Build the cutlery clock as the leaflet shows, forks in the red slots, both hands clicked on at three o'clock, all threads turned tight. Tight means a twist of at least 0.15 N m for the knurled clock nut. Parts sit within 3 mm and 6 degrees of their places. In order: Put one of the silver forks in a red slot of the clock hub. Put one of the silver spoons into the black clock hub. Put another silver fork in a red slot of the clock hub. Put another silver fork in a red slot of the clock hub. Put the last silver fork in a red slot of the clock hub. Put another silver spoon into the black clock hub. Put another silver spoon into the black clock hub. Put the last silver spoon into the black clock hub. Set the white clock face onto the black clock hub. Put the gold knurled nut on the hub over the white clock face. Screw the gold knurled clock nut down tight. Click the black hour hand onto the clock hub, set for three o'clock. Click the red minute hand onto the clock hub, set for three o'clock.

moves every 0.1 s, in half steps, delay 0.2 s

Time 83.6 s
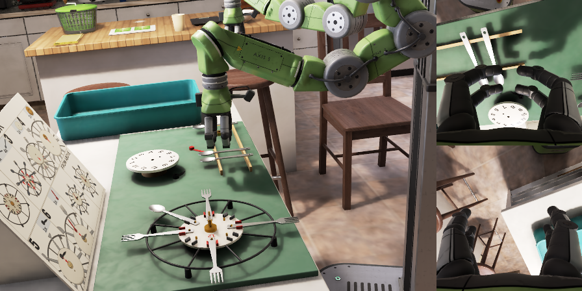C522 R512594725500600500477500403126t518426647i518574647m482574647r482426647e564559674 L494616544500600500491500400021t518519631i518481631m482482631r482518631e568576539

L473500505 B485500500
L473500505 B485500500
L473500505 B486500500
L480500504 B488500500
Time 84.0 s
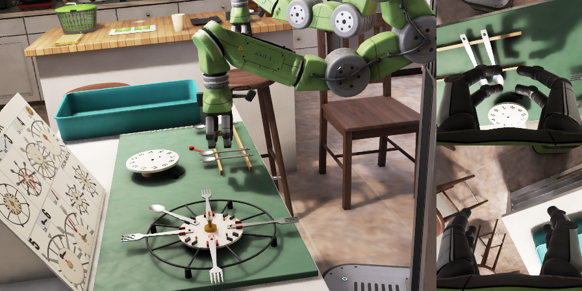C522 R518594723500600500477500403126t518426647i518574647m482574647r482426647e570559673 L495616544500600500491500400021t518519631i518481631m482482631r482518631e569575538

L486498503 B491500500
L489498501 B494500500
L493500499 B496500500
hold
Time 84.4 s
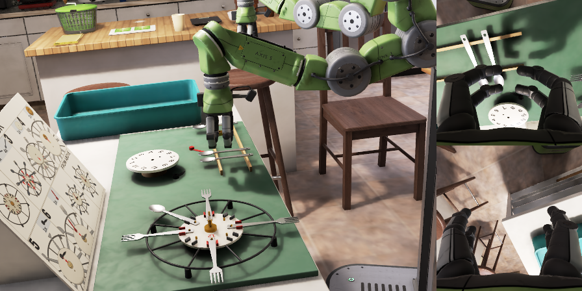C522 R522594722500600500477500403126t518426647i518574647m482574647r482426647e574559672 L495616544500600500491500400021t518519631i518481631m482482631r482518631e569575538

hold
hold
L503498501
L504498512500496500500
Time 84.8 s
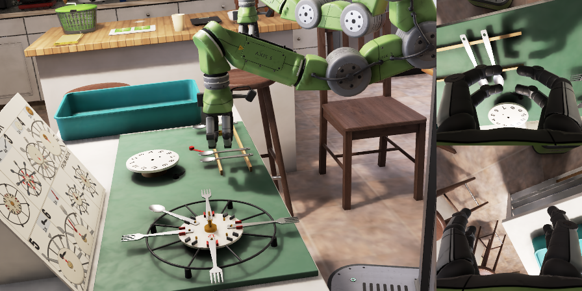C522 R523594722500600500477500403126t518426647i518574647m482574647r482426647e574559672 L495616544500600500491500400021t518519631i518481631m482482631r482518631e569575538

L507500526500492500500
L510502553500484500500
L513504577500478500500
L514516578500478500500
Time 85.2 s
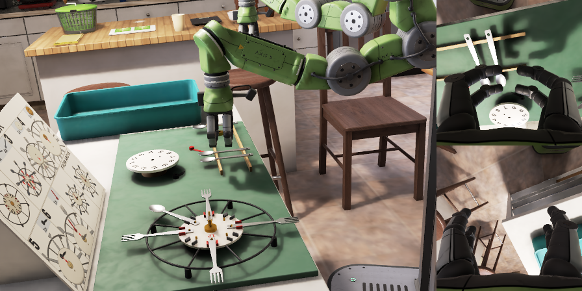C522 R523594722500600500477500403126t518426647i518574647m482574647r482426647e574559671 L496616548500600500495500400021t518519631i518481631m482482631r482518631e570574539

L511530564502482499500
L506532537502488499500
L503526514
L503514501
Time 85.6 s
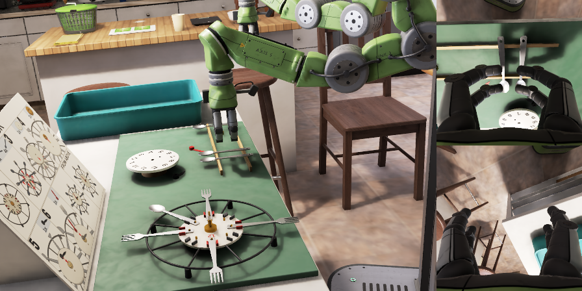C522 R523594722500600500477500403126t518426647i518574647m482574647r482426647e574559671 L498621563500600500510500400021t518519631i518481631m482482631r482518631e570575542

L504504498501500502500
hold
hold
hold
